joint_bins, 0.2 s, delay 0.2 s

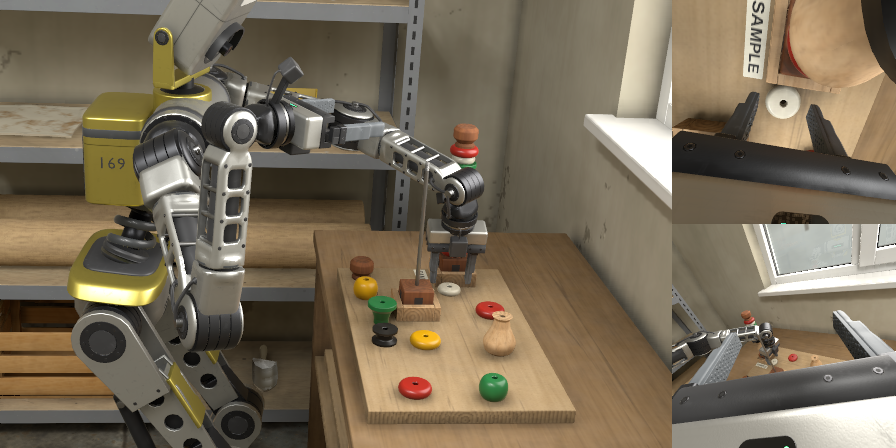R joints 28 50 48 130 -78 87 6, 335 -314 488, 79 61 -7, 61 -79 -4, 110. L joints 79 3 -92 48 -104 90 -42, 557 77 62, -1 21 -98, 100 4 0, 58. Torso joints 367. Base. Camera 311 -1813 921, 1 93 -37, 100 1 5

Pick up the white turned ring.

128 128 128 128 128 128 128 255 125 127 126 125 127 124 126 134 128 128 128 128
